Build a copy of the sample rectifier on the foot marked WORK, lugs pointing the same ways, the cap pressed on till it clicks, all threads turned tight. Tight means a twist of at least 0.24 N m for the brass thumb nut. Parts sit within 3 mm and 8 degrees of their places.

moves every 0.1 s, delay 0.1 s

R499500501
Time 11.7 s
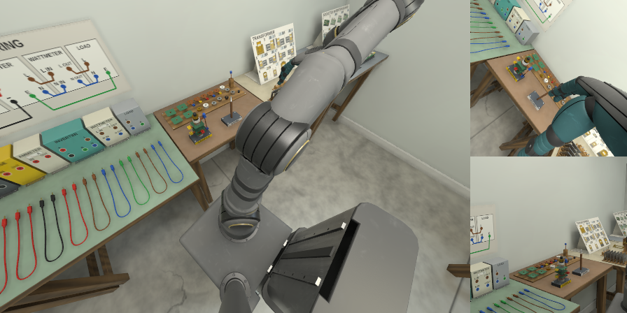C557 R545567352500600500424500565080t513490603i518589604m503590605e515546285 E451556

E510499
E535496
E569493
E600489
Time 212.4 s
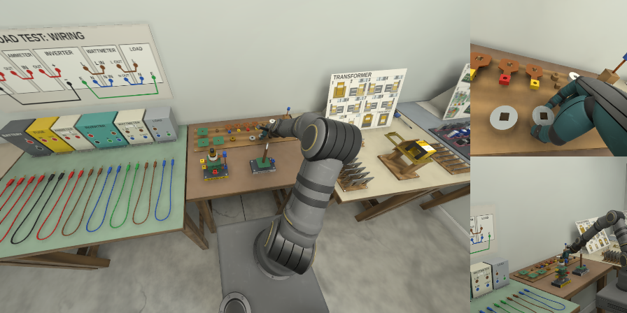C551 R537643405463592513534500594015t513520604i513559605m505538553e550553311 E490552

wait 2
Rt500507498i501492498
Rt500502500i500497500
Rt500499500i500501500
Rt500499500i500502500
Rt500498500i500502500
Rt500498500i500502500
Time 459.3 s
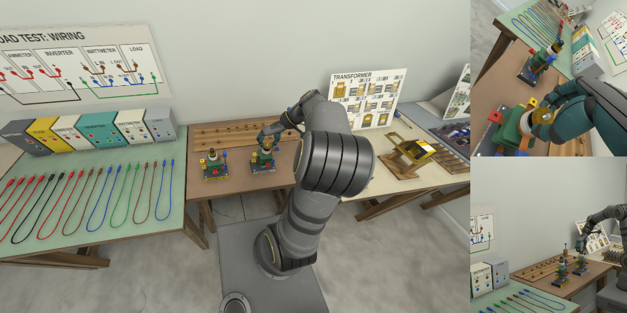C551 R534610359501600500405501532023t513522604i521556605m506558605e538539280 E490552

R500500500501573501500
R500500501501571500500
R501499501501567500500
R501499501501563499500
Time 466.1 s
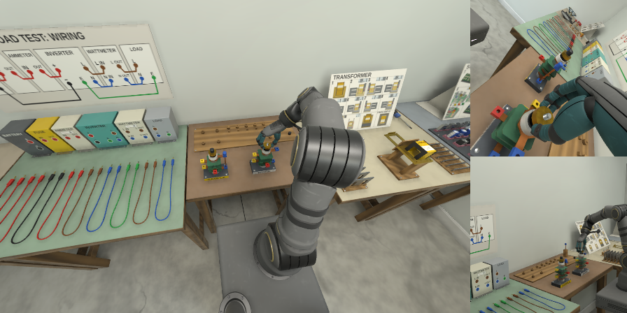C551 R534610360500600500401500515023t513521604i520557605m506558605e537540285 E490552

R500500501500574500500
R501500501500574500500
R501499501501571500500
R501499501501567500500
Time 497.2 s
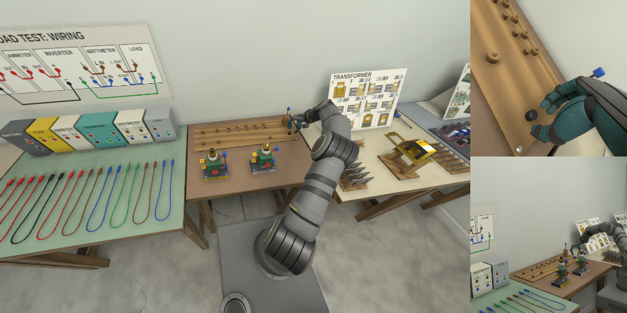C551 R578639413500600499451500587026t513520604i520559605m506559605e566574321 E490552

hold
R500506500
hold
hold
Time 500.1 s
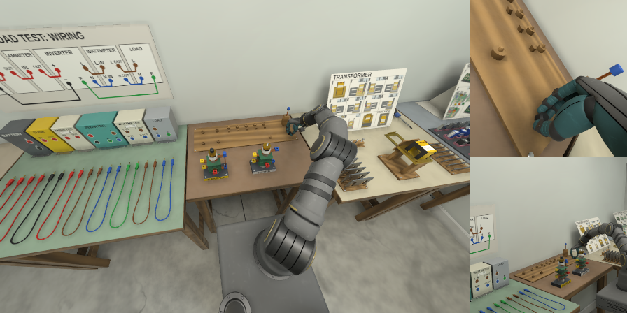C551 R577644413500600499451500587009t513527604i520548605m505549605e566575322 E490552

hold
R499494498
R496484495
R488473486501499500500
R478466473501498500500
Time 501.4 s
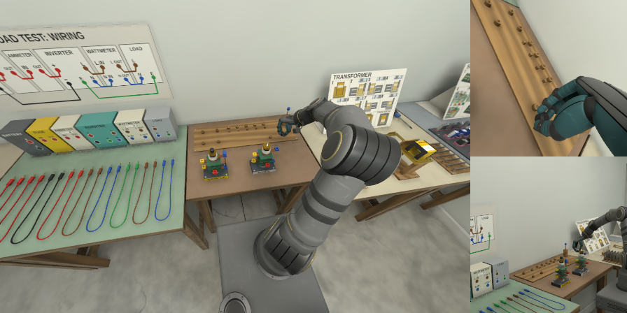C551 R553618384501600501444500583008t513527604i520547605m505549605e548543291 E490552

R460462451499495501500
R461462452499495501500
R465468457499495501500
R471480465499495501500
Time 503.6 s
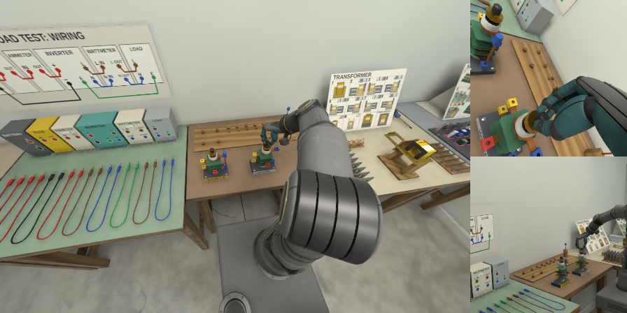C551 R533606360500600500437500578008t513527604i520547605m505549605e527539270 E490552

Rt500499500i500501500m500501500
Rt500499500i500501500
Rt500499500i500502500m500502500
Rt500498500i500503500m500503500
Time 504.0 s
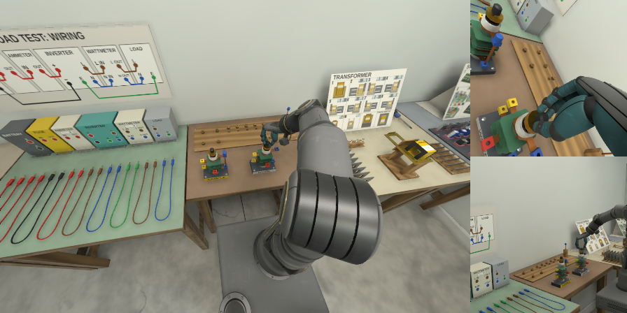C551 R533606360500600500437500578012t512525605i520549605m506551605e527539270 E490552

Rt500494500i500508500m500507500
R501500501t500489500i500513501m500512500
Rt500489500i500514501m500513500
Ri500510500m500509500
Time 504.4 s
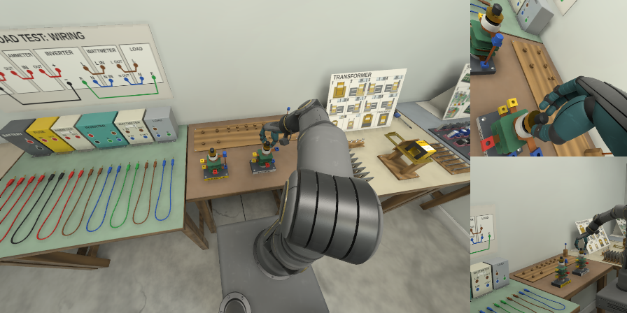C551 R533606360500600500437500578031t512517605i520561606m506561605e527539270 E490552

hold
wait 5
R500499501
R501493500502500502500
R502487499504500505500
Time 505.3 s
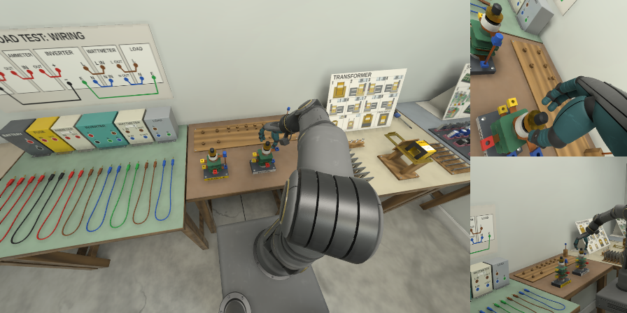C551 R533606360500600500437500578040t512513605i520566605m506566605e527539270 E490552

R503485498507500509500
R504487498509500513500
R505490497511500515500
R506491497512501516500
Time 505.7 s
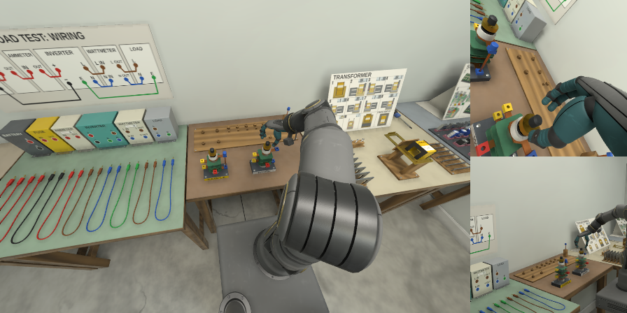C551 R534602359489599508438487577040t512513605i520566605m506566605e527540268 E490552

R505493498510501514500
R504495499508501511500
R502497500
hold
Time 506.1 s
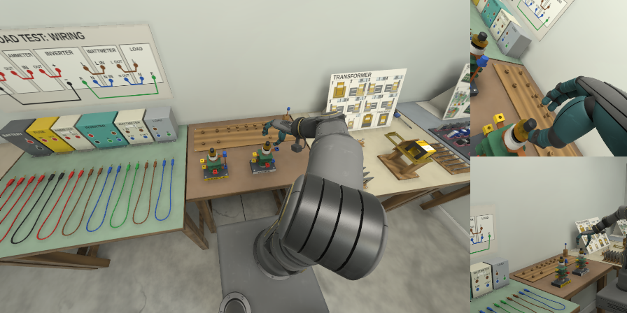C551 R535599359475595519442469575040t512513605i520566605m506566605e527540268 E490552

hold
hold
Rt501500500
Rt513505500i500509500m500504501
Rt535524494i501528496m500515502
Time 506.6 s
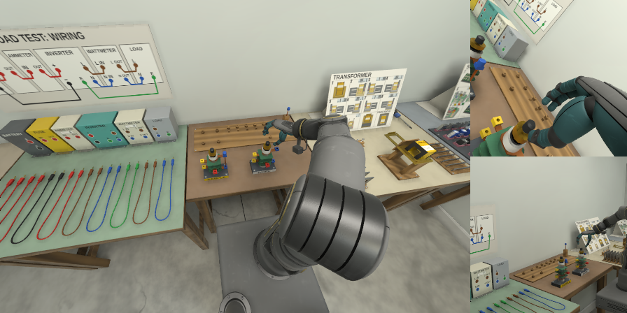C551 R535599359474594520442468575040t515513605i520567605m506566606e527540268 E490552

Rt545543481i502543486m499544495
Rt533556467i501542480m498550487
Rt506556461m498541483
Rt489540471m499521487
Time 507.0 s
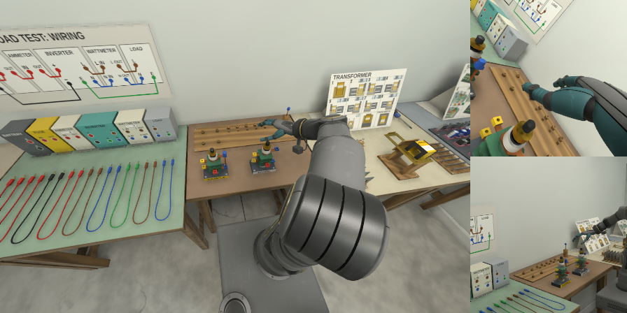C551 R535599359474594520442468575035t562566577i522613589m504616597e527540268 E490552

Rt488520485i500506494m499509493
Rt493503500i497494506m499500500
Rt496488509i493469519m499465515
Rt491476512i492441523m500426502
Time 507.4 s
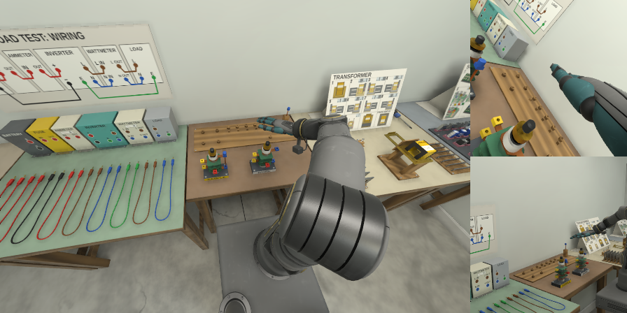C551 R535599359474594520442468575017t549583566i519610592m503617596e527540268 E490552

Rt481466508i495433513m502420472
Rt473463497m502446461
Rt479472496
Rt487483495i501492498
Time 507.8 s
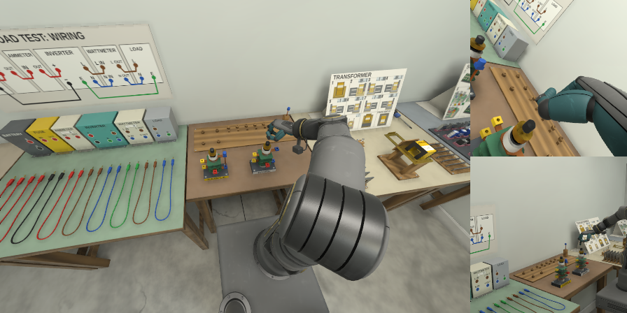C551 R535599359474594520442468575000t525545571i514545606m505537569e527540268 E490552

Rt495493498
R501501501t496497498i500500501m500500495
R501507501i500498500
R501512501i500496499
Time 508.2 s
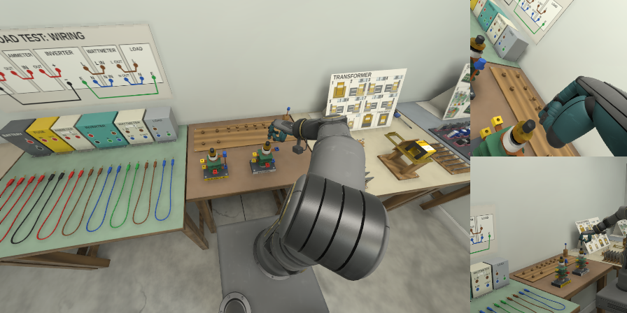C551 R535600359474594520442468575000t518538568i514544606m505537563e528540268 E490552

R500512500i500496499
R500507500
hold
hold
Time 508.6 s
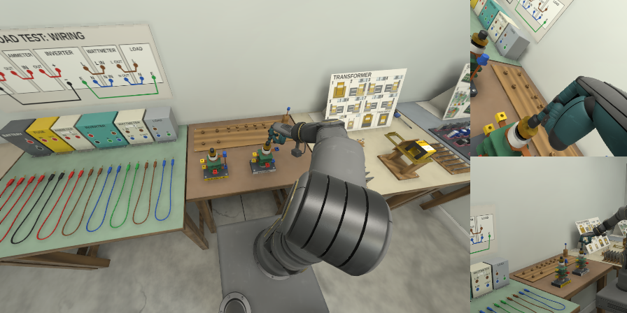C551 R535603359474594520442468575000t517538568i514540605m505537562e528539269 E490552

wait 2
R500501501
R500503501
R500505501
R501506501
R501506501
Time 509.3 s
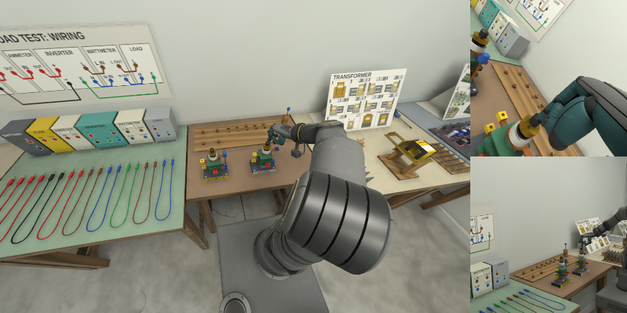C551 R535603359473594520442468575000t517538568i514540605m505537562e529539269 E490552

R501508501
R501510501500500500500
R500511501
hold
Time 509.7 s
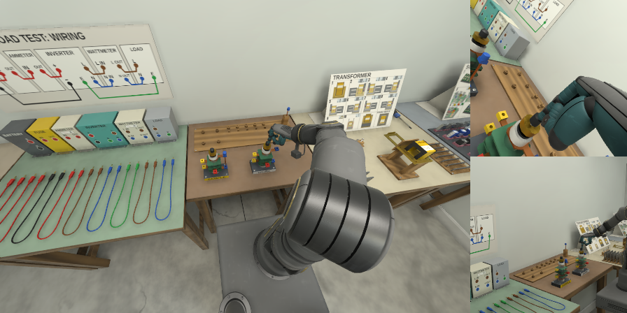C551 R535604359473594521442467575000t517538568i514541605m505537562e529539270 E490552

R500511502
hold
hold
R500505502i500498499
R500499502498500499500
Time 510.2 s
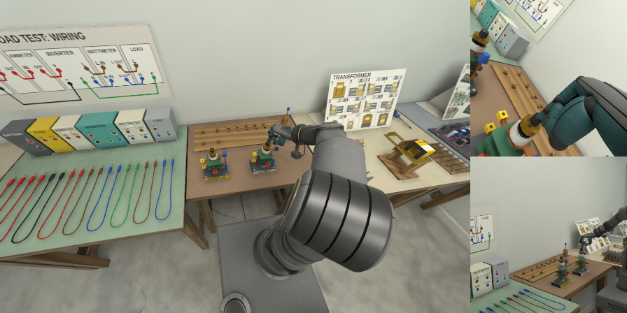C551 R535604359473594521442467575000t517538568i514541605m505537562e529539270 E490552

R499493502496500496500
R499488502494500492500i500500501
R499485502493499489500i500501500
R499486502492499489500
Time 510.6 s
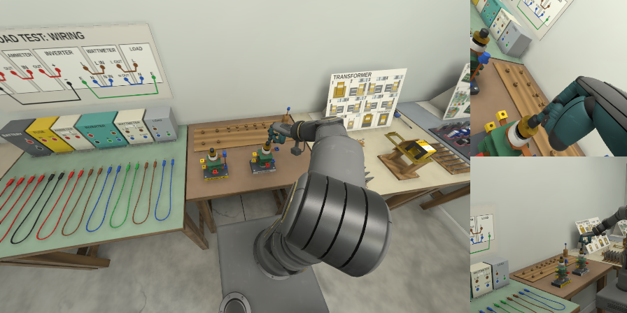C551 R535601359479597516440475576000t517537568i515539604m505537562e528540268 E490552

R499491502494499492500
R500495501496500495500i500501501
hold
hold
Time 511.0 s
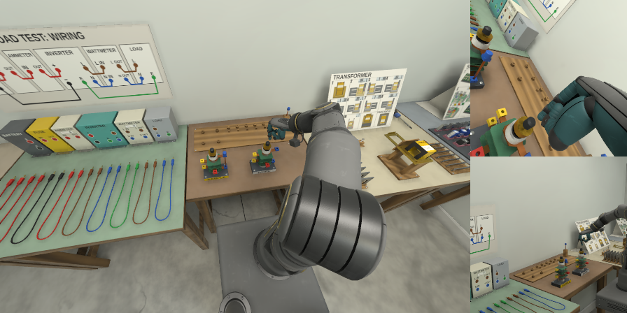C551 R535599359487599510438484577000t517537568i515541605m505537562e527540268 E490552

hold
hold
hold
hold
R500501501
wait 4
Rt500500506i499507502m500500504
Rt499493524i500521504m500504519
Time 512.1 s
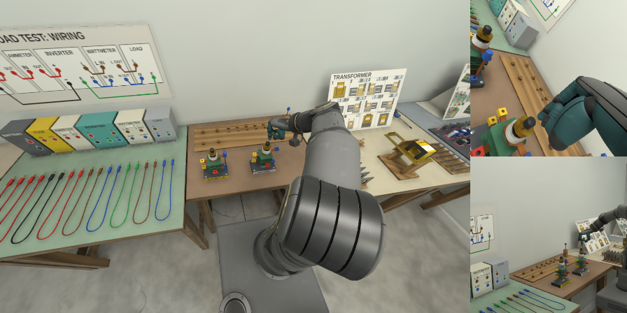C551 R535599359487599510438484577000t517537568i515541605m505537562e527540268 E490552

Rt497472536i501538502m499523537
Rt496457529i505539498m499544538
Rt497460515i504526497m499543525
Rt498473501i505516496m502530508
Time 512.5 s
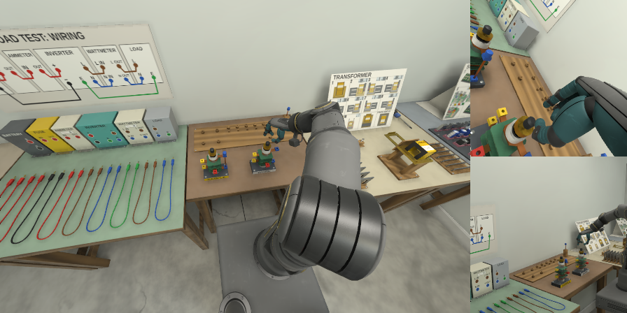C551 R535599359487599510438484577049t514509604i516577607m503564603e527540268 E490552

Rm502518500
Rt500494499
hold
R500501501t500510501i500497500m500492500
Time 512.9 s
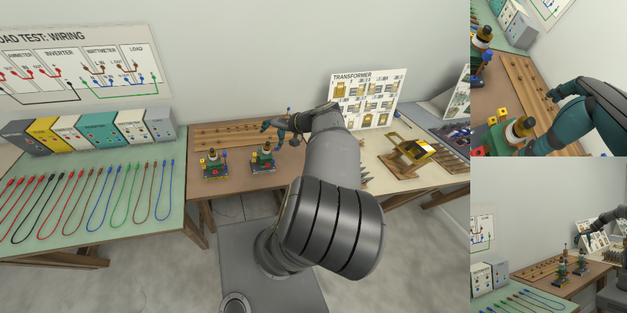C551 R535599359487599510438484577080t513490603i520585606m505588605e527540268 E490552

R499503502498500498500t500514501i500491499m500488500
R499505502497500497500t500513501i500491499m500488500
R498506502496500495500t500512500m500488500
R498506502496500495500t500513500i500494499m500488500
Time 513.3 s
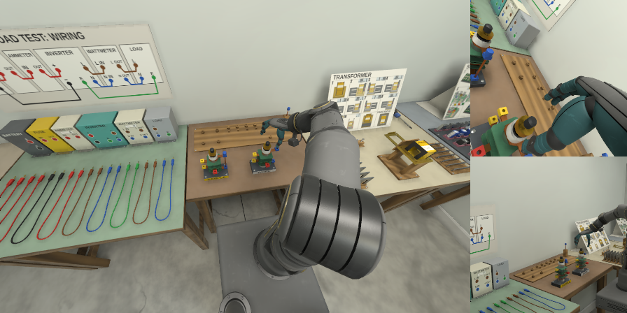C551 R535600359489599508438487577061t513503605i520575606m505577605e527540268 E490552

R498506503497499495500t499513500i500489500m500488500
R498507503497499495500t500512500i500487500m500488500
R499507502497500495500t500510500i500488500m500489500
R498507502496500495500t500502500i500495500m500495500
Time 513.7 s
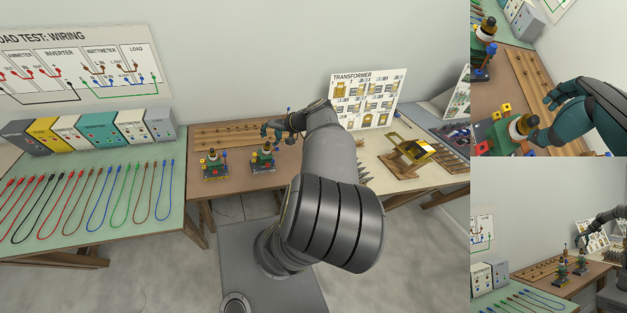C551 R534602360494600504437493577034t513517605i520564605m505563605e528540269 E490552

R499508502497500496500t500503500i500495500m500496500
R499508502497500497500t500501500i500499500m500499500
R499509502498500498500t500506499i500498500m500497499
R500507501t500501500m501500500
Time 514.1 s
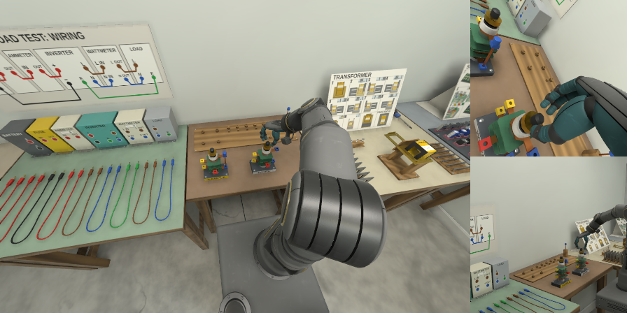C551 R534605360499600501437499577025t513520605i520559605m505558605e528539270 E490552

Rt500504499i500498500m500498500
Rt500499500m500500501
Rt500502500m500499500
Rt500499500
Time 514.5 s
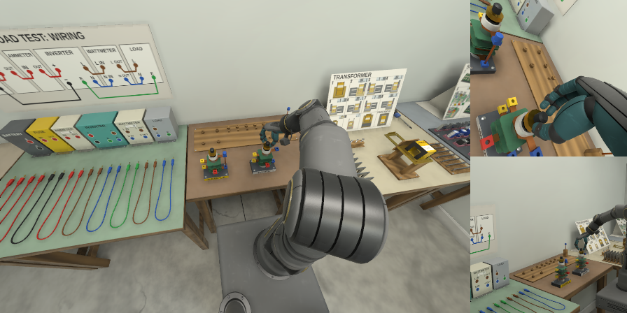C551 R534606360500600500437500577021t513523604i520557605m505556605e528539270 E490552

hold
Rt500501500i500498500m500497500
Rt500504500i500495500m500495500
hold
Rt500504500i500495500m500495500
Rt500503500i500495500m500495500
Rt500499500i500495500m500495500
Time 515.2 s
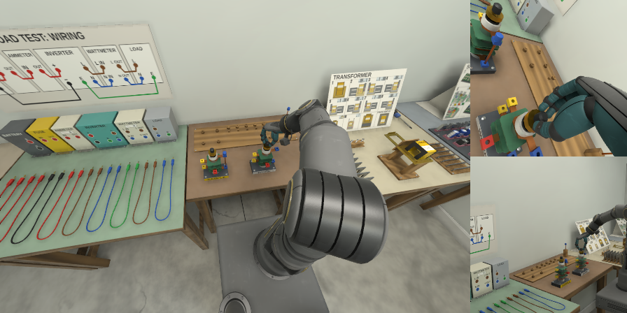C551 R534606360500600500437500577012t513526604i520552605m505551605e528539270 E490552

Rt500501500i500499500m500499500
Rt500506498i500499499m500498498
Rt501511497i499498498m500497497
Rt501511496i499496498m500495497
Rt501510497
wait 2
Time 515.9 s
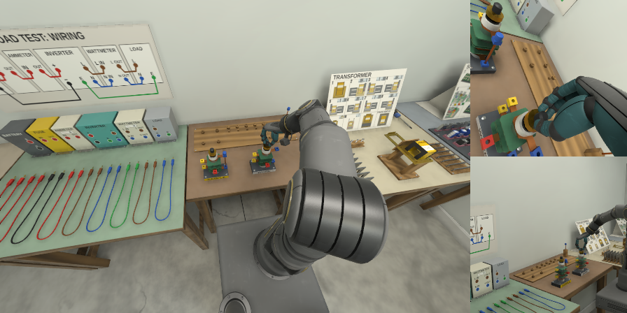C551 R534606360500600500437500577009t513528604i520550605m505549605e528539270 E490552

Rm499495498
hold
R500499501
R500498501
Rt500508498m500496499
R500498501t500506498i500497499m500497499
Rt500507498
Rt500508497m500496498
Rt500510497i499496499
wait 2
Rt500505499i500498500m500498499
R500500501t501500500i501500500m499500500
Rt500499500i500501500m500501500
Rt500499500i500502500m500502500
Rt500498500i500503500m500503500
R500499500t500498500i500504500m500503500
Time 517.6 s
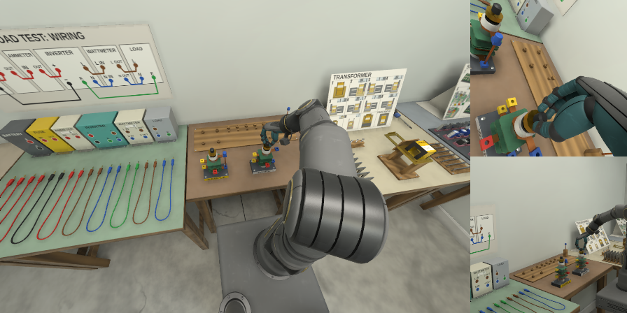C551 R534606360500600500437500577014t513525604i520551605m505551605e528539270 E490552

R501497500t500494500i500507500m500508500
R501495500t500495500
R501492501
R500490501i500502500
